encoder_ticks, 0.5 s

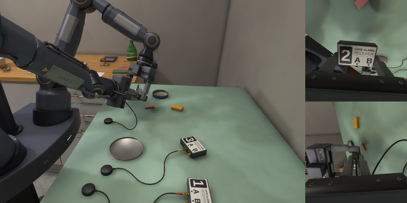R joints -16 40 26 115 -6 -11 52, 424 174 120, 36 79 -50, -12 -49 -86, 15. L joints 0 22 -11 96 9 76 53, 412 216 106, -22 -45 -87, 90 -43 0, 84. Torso joints 510. Camera 640 -515 467, -18 87 -46, 98 21 1
1866,2503,2347,3353,1976,1924,2637,15,2048,2300,1920,3139,2154,2915,2647,84,510

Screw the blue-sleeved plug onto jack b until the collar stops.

1764,2476,2219,3349,1682,1911,2285,15,2048,2300,1920,3139,2154,2915,2648,72,510
